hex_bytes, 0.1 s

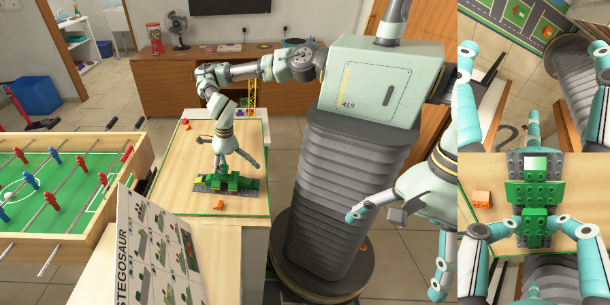R -36 599 665, -1 100 0, 63 0 78, 92, tips 0 -24 147, 22 13 147, -98 57 126. L 271 368 221, 0 100 0, -84 0 54, 142, tips 0 82 147, 71 -41 147, -71 -41 147. Base. Camera 708, -3 62 78, 100 5 0

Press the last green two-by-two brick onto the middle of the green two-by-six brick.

8018058267F88017F3757800800800800800800800800800800800800800800800000800800800800800800800800800800800800
